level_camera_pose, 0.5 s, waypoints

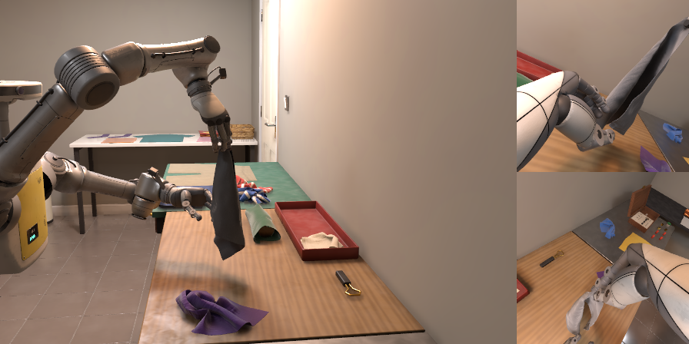R -89 196 1248, 16 95 26, 42 18 -89, 0, tips 18 46 135, 26 54 136, 8 52 136, -11 52 132. L -149 405 1308, 43 40 -81, -90 14 -41, 28, tips 15 -28 134, 25 -73 136, 7 -73 135, -11 -73 132. Base. Camera 571, 0 21 98, 100 -1 0
R478549562516595526542518411000t500500500i500500500m500500500r500500500 L463601577543540419410514459028t500500500i500500500m500500500r500500500 B500500500

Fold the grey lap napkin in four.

Rt504532484i494481491m497489494 L466601577
